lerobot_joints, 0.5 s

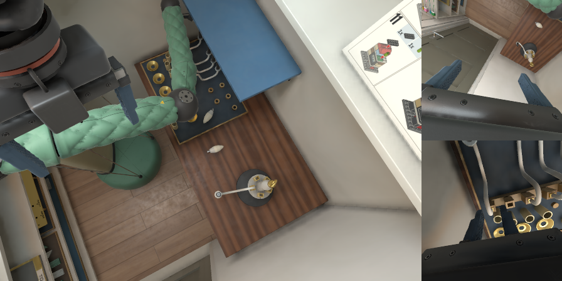R joints 66 -14 -100 79 66 -82 -103, 544 417 162, 3 0 -100, 32 -95 1, 32. L joints 124 1 -72 91 126 -89 43, 463 -312 934, -6 -28 -96, 83 51 -20, 110. Torso joints 920. Base. Camera 601 -399 1215, 5 24 -97, 99 -11 2
{"right_j1.pos": 66.4, "right_j2.pos": -13.6, "right_j3.pos": -99.6, "right_j4.pos": 78.6, "right_j5.pos": 65.8, "right_j6.pos": -82.2, "right_j7.pos": -102.8, "right_grip.pos": 29, "left_j1.pos": 124.2, "left_j2.pos": 1.1, "left_j3.pos": -71.7, "left_j4.pos": 90.6, "left_j5.pos": 125.8, "left_j6.pos": -88.6, "left_j7.pos": 42.9, "left_grip.pos": 100, "t1.pos": 920.3, "forward.pos": 0.0, "left.pos": 0.0, "turn_left.pos": 0.0}

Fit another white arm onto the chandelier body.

{"right_j1.pos": 65.6, "right_j2.pos": -15.1, "right_j3.pos": -100.2, "right_j4.pos": 75.3, "right_j5.pos": 65.2, "right_j6.pos": -80.7, "right_j7.pos": -105.4, "right_grip.pos": 29, "left_j1.pos": 124.2, "left_j2.pos": 1.0, "left_j3.pos": -71.8, "left_j4.pos": 90.5, "left_j5.pos": 125.7, "left_j6.pos": -88.6, "left_j7.pos": 42.9, "left_grip.pos": 100, "t1.pos": 920.3, "forward.pos": 0.0, "left.pos": 0.1, "turn_left.pos": 0.0}
